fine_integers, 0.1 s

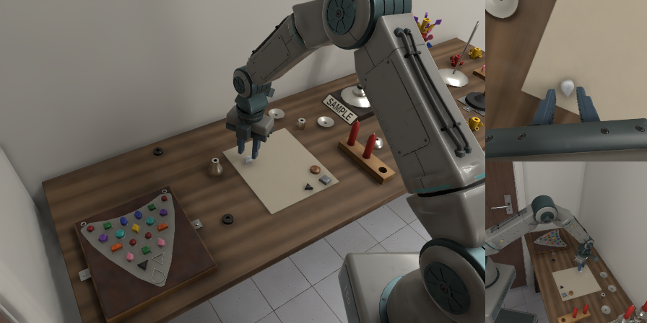R 328 -500 43, 1 0 -100, -87 49 -1, 30. Base. Camera 381 229 746, -4 -70 -71, -100 3 2
32815,-49956,4256,-15818,27025,-36,3000,0,0,0

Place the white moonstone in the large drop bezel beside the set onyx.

32832,-49940,4062,-15793,27051,-79,3000,-20,-2,-1
